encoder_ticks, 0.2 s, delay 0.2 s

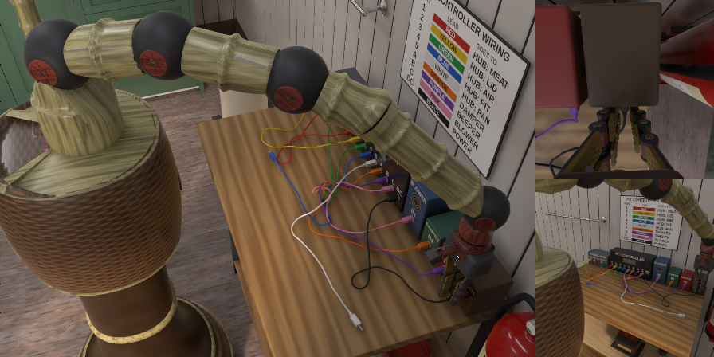R joints 33 77 11 40 0 52 -34, 709 -433 59, 0 0 -100, 2 -100 0, 14. Torso joints 409. Base. Camera 160 -952 1088, 19 68 -71, 96 -29 -3
2419,2920,2171,2501,2050,2643,1665,14,409,0,0,2048

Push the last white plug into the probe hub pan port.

2419,2923,2169,2499,2049,2644,1666,22,409,0,0,2048
